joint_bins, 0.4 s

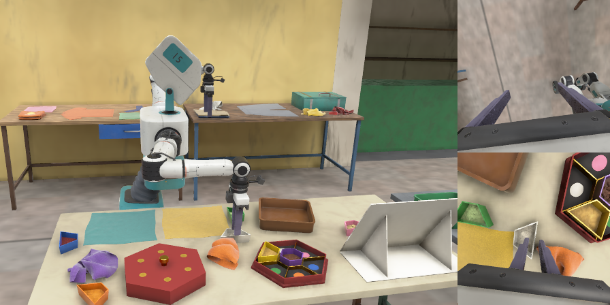R joints 85 107 -84 106 -84 91 -2, 275 -551 861, 0 8 -100, 1 -100 -8, 27. L joints 10 122 4 93 123 -102 5, 333 496 1085, 0 0 -100, 0 -100 0, 128. Torso joints 283. Base. Camera -72 -1913 1606, 21 93 -30, 98 -21 4

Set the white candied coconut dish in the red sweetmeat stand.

124 128 122 128 126 118 127 54 128 128 128 128 128 128 128 255 128 128 128 128
